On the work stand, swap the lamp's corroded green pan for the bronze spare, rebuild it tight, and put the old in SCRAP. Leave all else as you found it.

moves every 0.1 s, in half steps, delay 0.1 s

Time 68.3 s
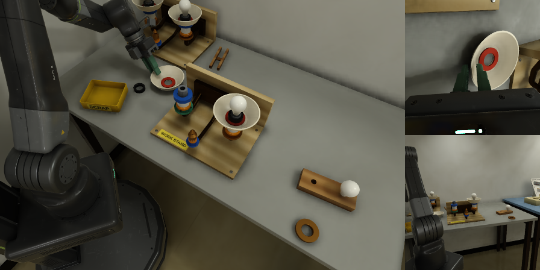C556 R461660427541588475575452454026e415546378

hold
hold
R488476506
R479450512
R481424510
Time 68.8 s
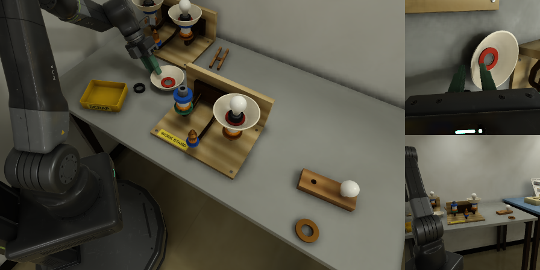C556 R459656428541588475575452454026e414545375

R487406505
R493396503
R501396494502500500540
R513404476503500505540
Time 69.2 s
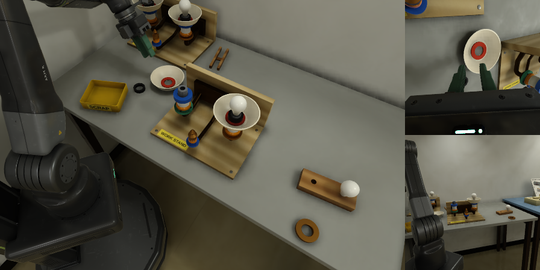C556 R457635429541588475575452454026e412539364

R524416456506500510540
R539446435509502514540
R547474418510502519532
R550492413510500519500
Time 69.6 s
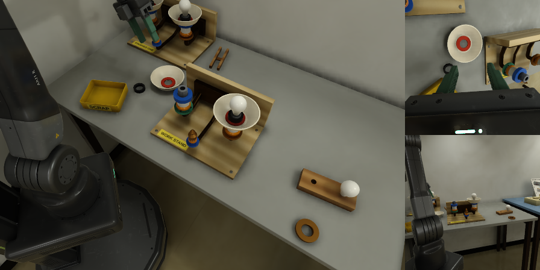C556 R464620418532593480579462451074e414532347

R550498413510500519500
R550500413512500519500
R551500411512500519500
R549500410513500517500
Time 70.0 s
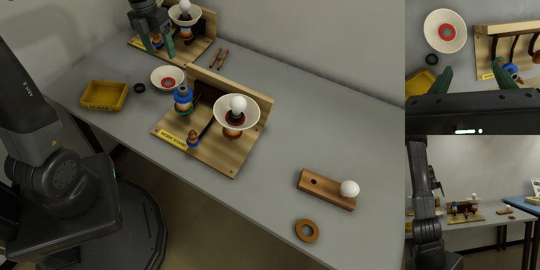C556 R473620401519597488583477449074e415530336

R550502413513500517500
R548506414510500519500
R546516422509500516500
R530540449506500510500
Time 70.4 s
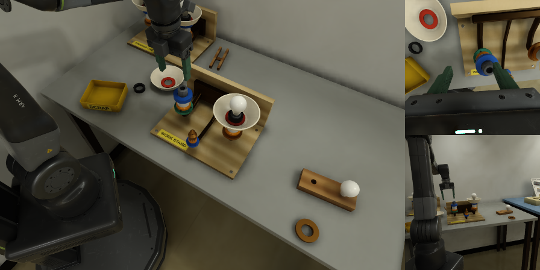C556 R486621380503600498585496448074e417529328

R511560478501500504500
R501554496
R500534500500500500476
R498516500
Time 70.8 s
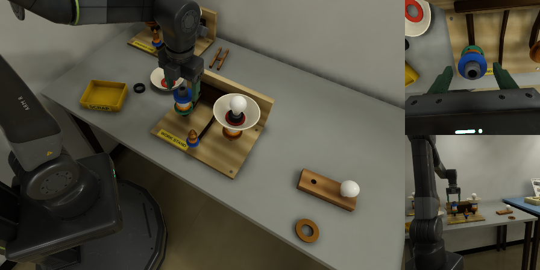C556 R489632375500600500585500448074e421530331

hold
hold
hold
hold
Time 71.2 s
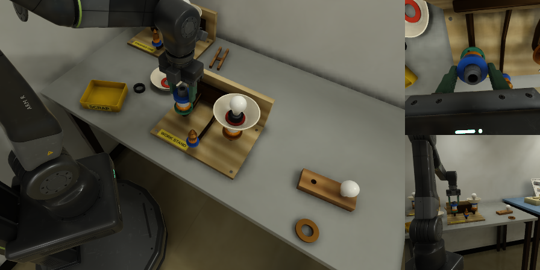C556 R489634375500600500585500448055e421530331

R500500498500500500494
hold
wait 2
R498476500
R498448500
